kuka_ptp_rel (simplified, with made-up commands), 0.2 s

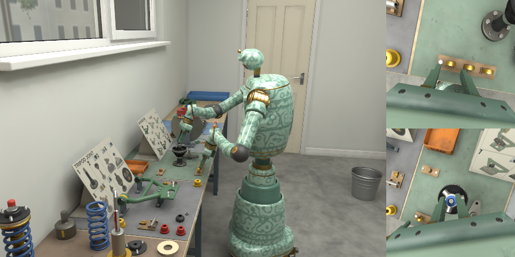R joints 59 3 -61 85 65 -104 -112, 534 58 165, 38 20 -90, 48 -88 0, 24. L joints 24 42 -55 126 51 -104 -87, 375 179 59, 37 -2 -93, -4 -100 1, 47. Torso joints 333. Base. Camera 179 1991 838, 13 -95 -29, -99 -14 0

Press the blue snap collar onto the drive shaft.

R: PTP_REL {A1 -0.27, A2 0.00, A3 -0.26, A4 -0.37, A5 -0.59, A6 0.81, A7 -0.39}
R: GRIP(12.6)
